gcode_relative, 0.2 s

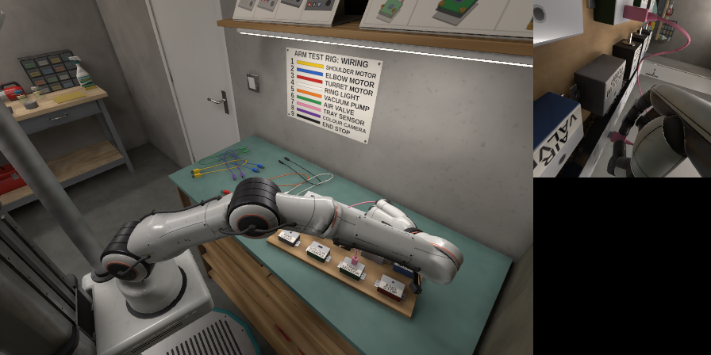R 781 -215 78, 84 34 -43, -40 92 -5, 1, tips 27 51 154, 28 82 157, 9 64 89, -15 61 80, -31 60 73. Base. Camera 156 -547 731, 38 70 -60, 85 -52 -7

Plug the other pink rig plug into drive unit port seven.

G91 G1 X-0.5 Y-0.2 Z-1.0 A0.0 B0.0 C0.0 S0.0
